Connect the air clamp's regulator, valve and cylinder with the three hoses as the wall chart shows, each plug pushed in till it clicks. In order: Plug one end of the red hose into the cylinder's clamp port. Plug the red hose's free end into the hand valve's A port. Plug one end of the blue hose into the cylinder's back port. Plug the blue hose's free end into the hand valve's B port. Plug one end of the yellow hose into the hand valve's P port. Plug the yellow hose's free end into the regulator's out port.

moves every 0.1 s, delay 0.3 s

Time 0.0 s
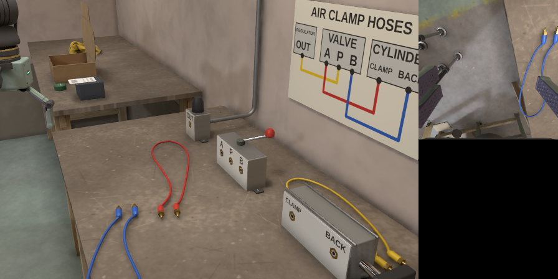C523 R398578451502600499599498513120e326548497

hold
B503498498
B511492492
B523484483
B533476475
B541470470
B546465466
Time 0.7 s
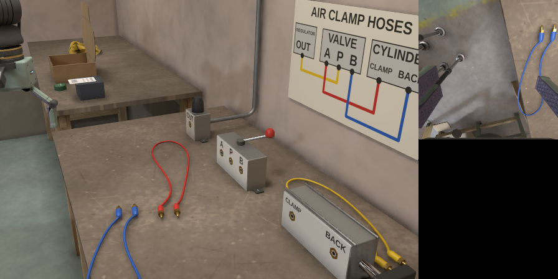C523 R402577450502600499599498511120e329548497

B548464464
B548464464
B545466466
B539471471
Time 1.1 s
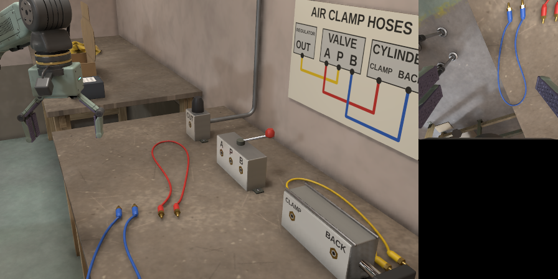C523 R432578438502600498600498502120e360548492

B532477476
B521485484
B510492492
hold
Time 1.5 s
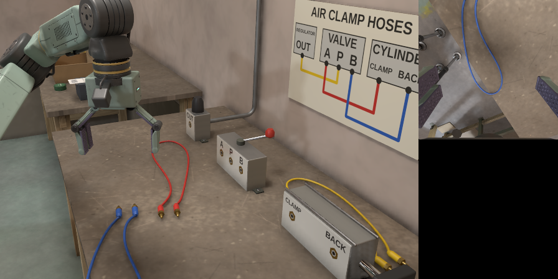C523 R460578423501600499600499492120e396548484

hold
hold
hold
hold
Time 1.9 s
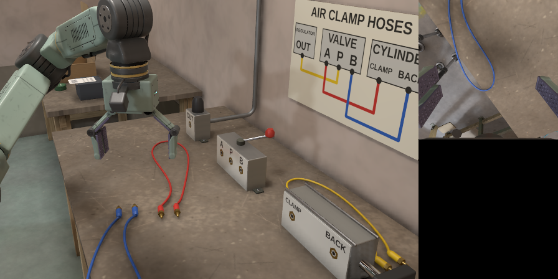C523 R466578420501600499599499490120e406548480

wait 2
R500501499499500500500
R500501497498499500500
R500502495496498500500e496499500
R500503492494498500500e494499501
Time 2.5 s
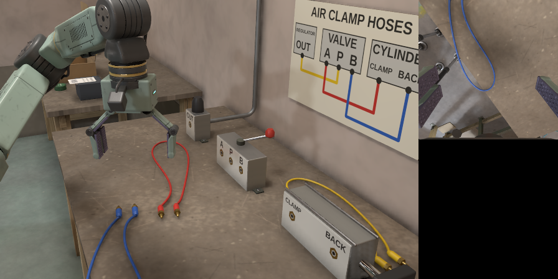C523 R466578420501600498599498490120e405548481

R499504490493497500500e493501502
R499504487491496500500e492502502
R500504484488495500500e490502502
R500503482486493501500e488502503
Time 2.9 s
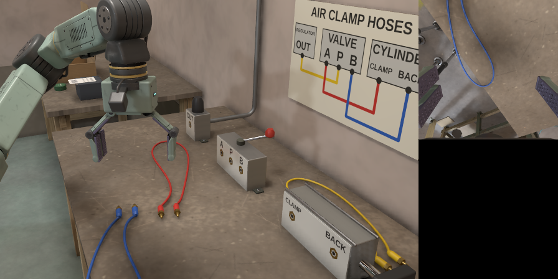C523 R466579418501600493600498492120e404548481

R501502480484492501500e487502503
R502500478483491501500e485502503
R503497478481489501500e484503503
R505494477479487501500e482504503
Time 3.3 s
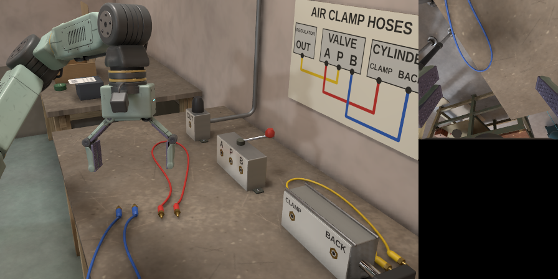C523 R465580411502597477600498501120e400549482

R507490477477484502500e480504503
R510487479475483502500e479505502
R514483482474481503500e477505502
R518479487473479503500e477505501
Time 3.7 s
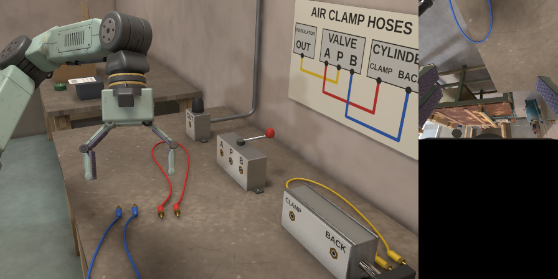C523 R467579401506587452599502517120e393549483

R522475493471476504500e475505501
R527473502470473504500e473506500
R530473512470472505500e473506499
R533473523469470506500e472506498
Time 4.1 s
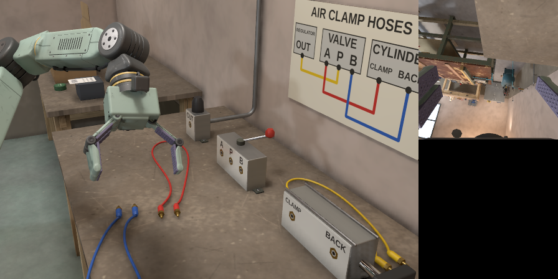C523 R472572393520565427590518540120e384551483

R535474536468467506500e470505496
R534479549468465506500e470506495
R531486562468463507500e470506494
R526494574467462508500e469505492
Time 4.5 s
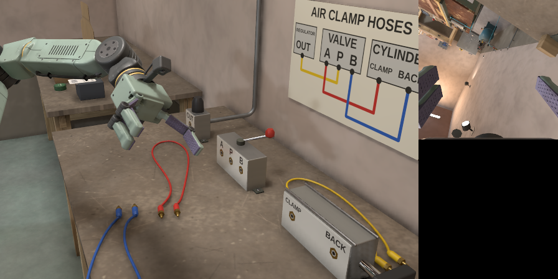C523 R485561397549532419566548559120e373552483

R518503583467461509500
R510509587465460510500
R503508575460464509500
R502501553453470509500e495507501
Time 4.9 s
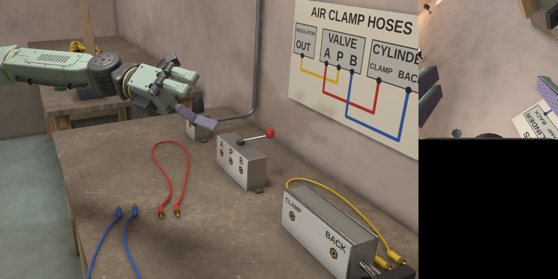C523 R499554422584507447527581552120e360554480

R505491519449480507500e509504506
R507484492449488506500e520503510
R507484479452492506500e526503512
R506489479460491508500e530502512
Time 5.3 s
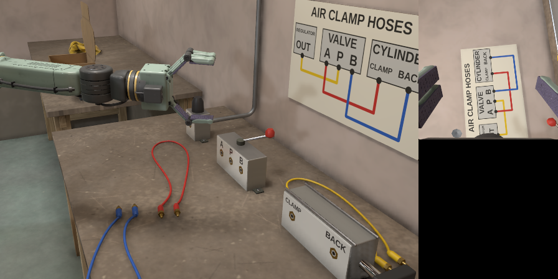C523 R502556454600504493496600500120e353556478

R503498491480488512500e530498509
R499505506502487515500e528496506
R495509519518488518500e524495504
R491511524524490520500e521494502
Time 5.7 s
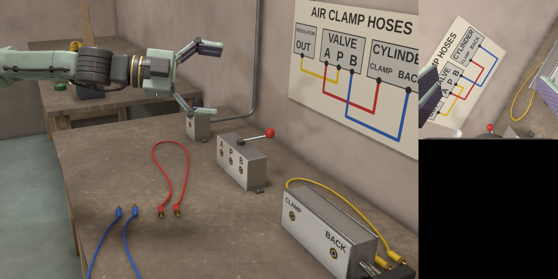C523 R505551448599514504492575435120e363557482

R487514527525492524500e519493501
R484521529522496528500e514495501
R482530530516500529500e507498500
R480538530510504529500e500501500
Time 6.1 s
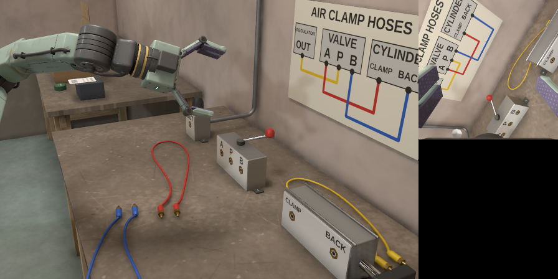C523 R503554454590536525483582445120e373556484

R480542526505506528500e496502501
R479543523500508526500e494504501
R479540519497510522500e492505500
R479536516495511520500e491504500
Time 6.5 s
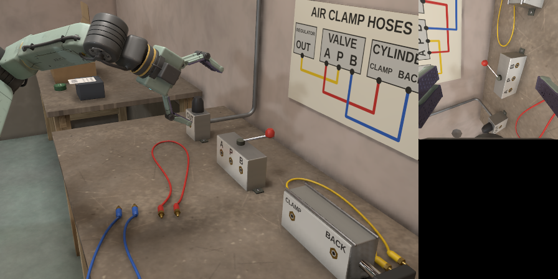C523 R495566466570561537449579467120e377555485

R480531512494511517500e492504500
R480529509494511515500e492504500
R482525507493510512500e493504500
R483521506493510510500e494504500
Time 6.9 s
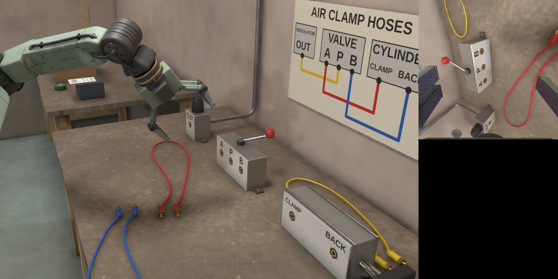C523 R487582474552581529423559474120e373558485

R485518504493509509500e494504500
R487515503494509507500e495503500
R489512502494507505500e495501499
R490510502495506504500e496503500
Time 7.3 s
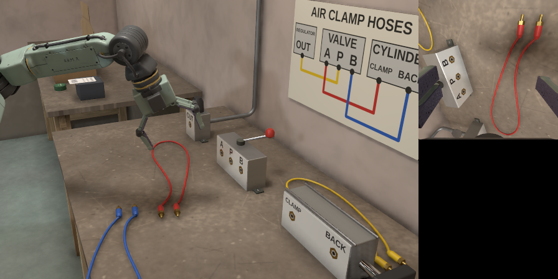C523 R478595478536593511408537485120e370560485

R492507501496505503500e497502500
R494506500497504502500e498501500
R496504500498503502500e498501500
R498502500
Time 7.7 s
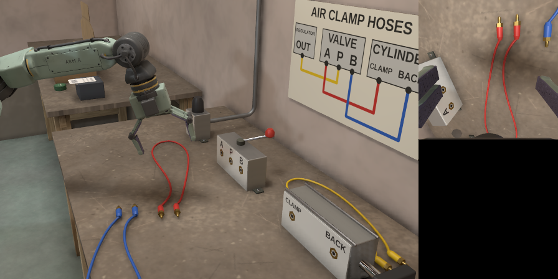C523 R473600479528596499404528493120e368561485

R499500500499500500500
R500500500
R500500500500500500500
hold
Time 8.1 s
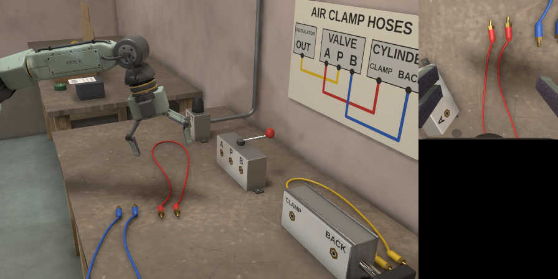C523 R471602479526597495403525496120e367562485

R500500500500500500460
R501501500500500500460
R501502499500500500460
R501504497500500500460
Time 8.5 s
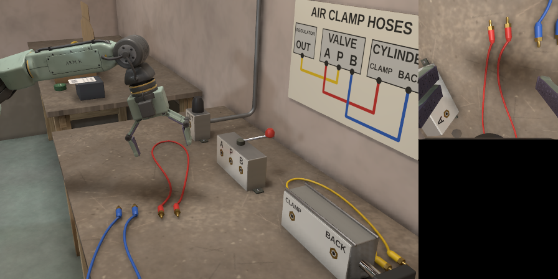C523 R471602479526596494403526496120e367562485

R502506495500500500460
R502508494500500500460
R503510492500500500460e501500500
R503512491500500500460e502499500
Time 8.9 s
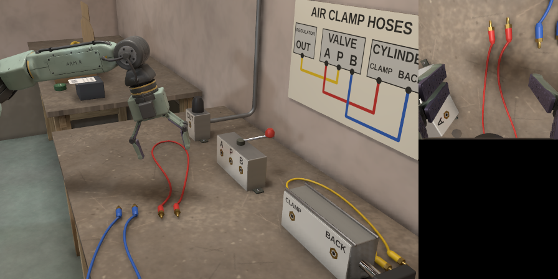C523 R471603479526596494403526496102e367562485

R504513490500500500460
R504514489500500500464
R504514490
R504514490
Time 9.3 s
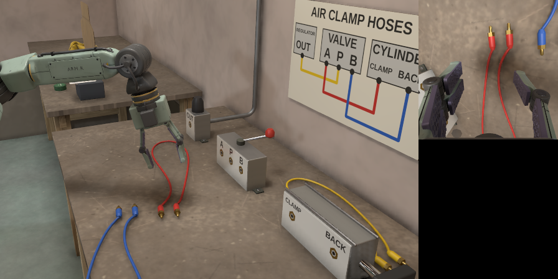C523 R472607476526596494403526496070e368563486

R504513490
R503512491
R503511491e503500501
R503508493
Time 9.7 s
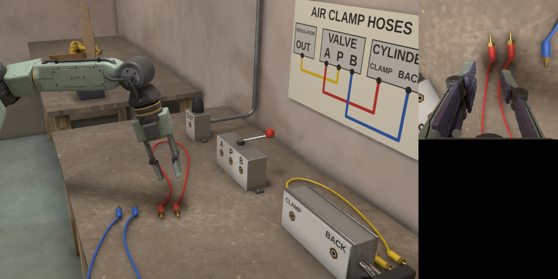C523 R474614471526597494403525496029e370565487

R502506495
R501505497
R501503498
hold
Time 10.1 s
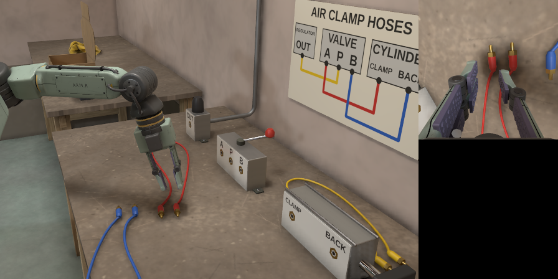C523 R476618467526596494403525496029e372565487

hold
hold
R501502501499499503500
R502506502498497506500
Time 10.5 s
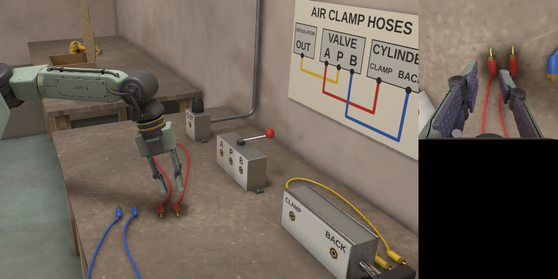C523 R476620466526596494403525496029e372566488

R503511503497495510500
R504515504497493512500
R504520504497493513500e528497502
R504523504498494512500e526501502
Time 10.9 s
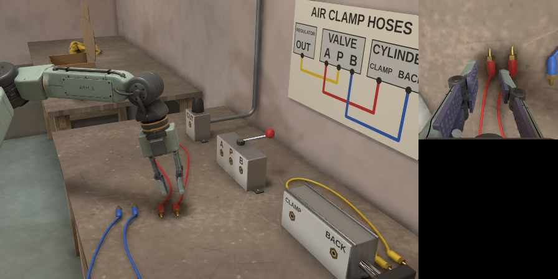C523 R477622467520598493402519493029e375565488

R503521503499497507500e517504502
R501518501e507504501
R500512500500499500500e501504501
R500506500
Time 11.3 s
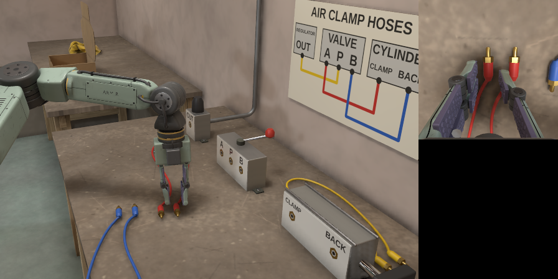C523 R479631469503599490401501483029e387565489

hold
hold
R500502500500500500471
hold
R499502500
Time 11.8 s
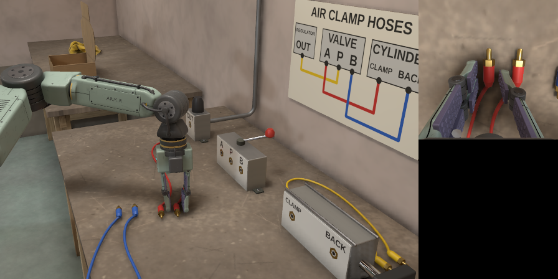C523 R479634469502599490402500482029e389567489

hold
hold
hold
hold
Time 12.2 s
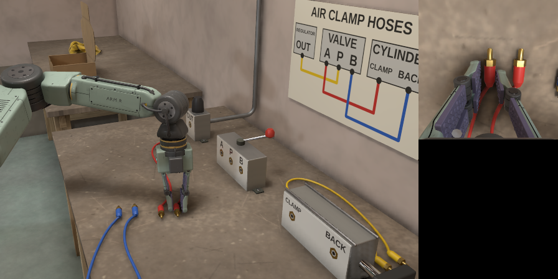C523 R479635469503599490402501482016e389567489

hold
hold
hold
R501491499501499500500
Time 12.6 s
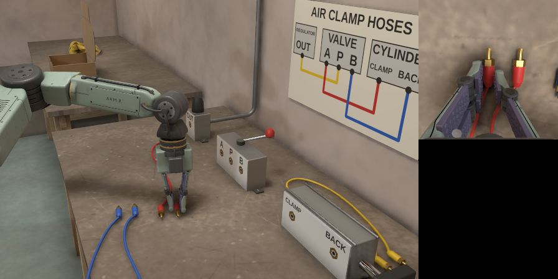C523 R479635469503599490402501482014e388567489

R502480497502497498500
R506473494505492495500
R510473492507488492500e496485495
R513477490507486491500e498493498
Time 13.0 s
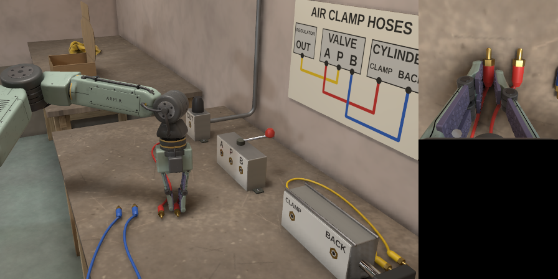C523 R479633469503600491402501481014e388566489

R513482489506485491500e500497499
R513486488504483490500e503504501
R514488488503483491500e506505502
R514490488501483492500e508498500
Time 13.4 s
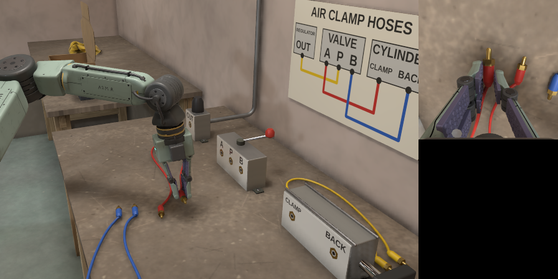C523 R483622465513599501407513467014e387561488

R515491486500483492500e510491497
R515493486498484492500e510497499
R515494486497483492500e514510503
R514495487496483492500e515510502
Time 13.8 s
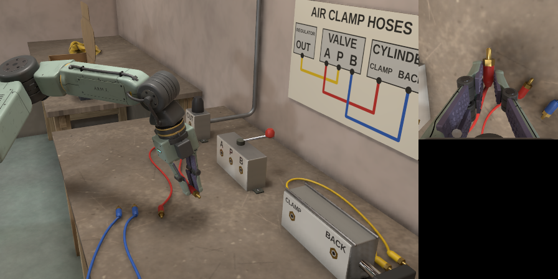C523 R489617460525596510421527445014e390561488

R515496486495482493500
R515497486495483494500
R515498486494483494500
R515498486493483495500
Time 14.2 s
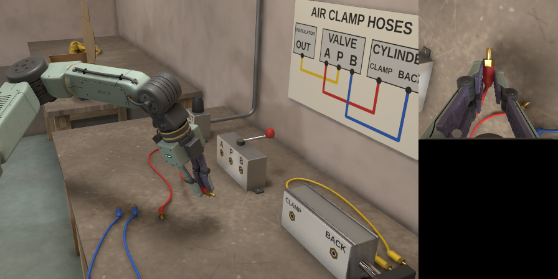C523 R495614454533593514441532426014e395562488

R515499485492483496500
R515500485492483497500
R514501486492483498500e519497495
R514502486492483499500e520496494
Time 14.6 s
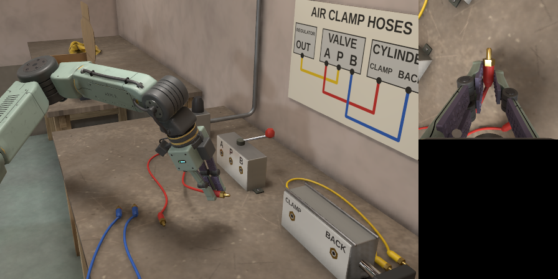C523 R502613448537592515465529411014e403561487

R514502486491483500500e520498494
R514503486491483501500
R515504486492483502500
R515505486492484503500
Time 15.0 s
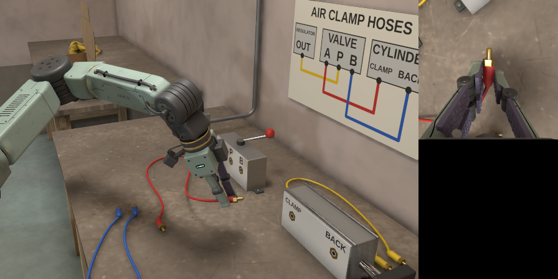C523 R508613441536592513490518402014e412560484

R516507488492484504500
R518509490493484506500
R521511491494484508500e532502484
R526514497495487509500e534505482
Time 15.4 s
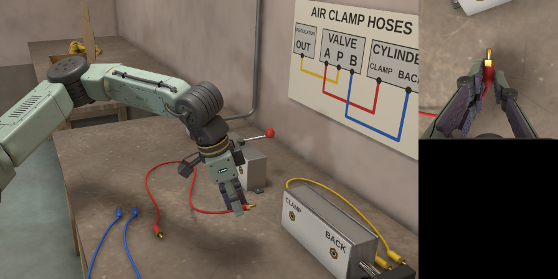C523 R514615435530595510515505401014e422561481

R527515502496490508500
R521513504498494506500
R513508504499498504500
R505503503
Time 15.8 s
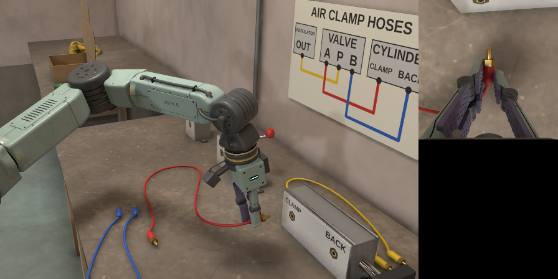C523 R524620432517598506537499407014e436563474

R502501501
R500500500
hold
hold
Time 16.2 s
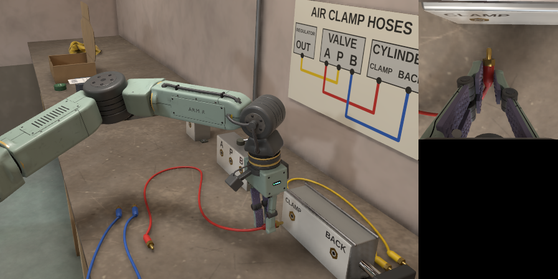C523 R530624433509599504542500409014e443566470

hold
R502499504
R505499508500499500500
R506500509
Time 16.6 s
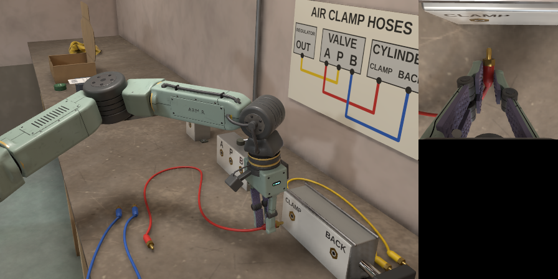C523 R530624433510599504542500409014e443566470

R505500509
R505500507
R506500505501499500500
R507500503
